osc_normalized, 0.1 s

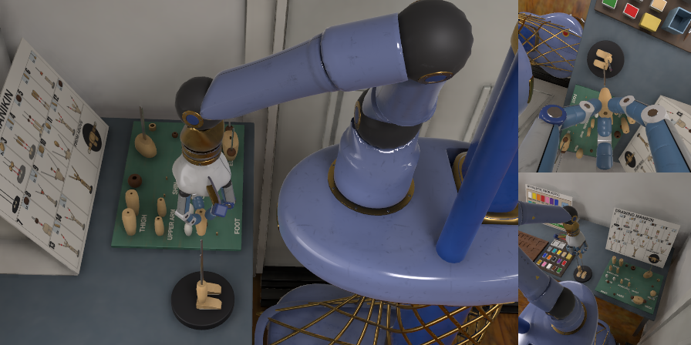R 366 109 268, 2 -2 -100, 98 -17 2, 12, tips 0 -13 146, 12 6 146, -13 8 146. Base. Camera 315 808 1160, -4 -66 -75, -100 1 5

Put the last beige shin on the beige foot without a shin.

[0.000, 0.000, -0.037, 0.000, 0.000, 0.000, 1.00, 0.000, 0.000, 0.000, 0.000, 0.000, 0.000, 0.000, 0.000, 0.000, 0.000, 0.000, 0.000]
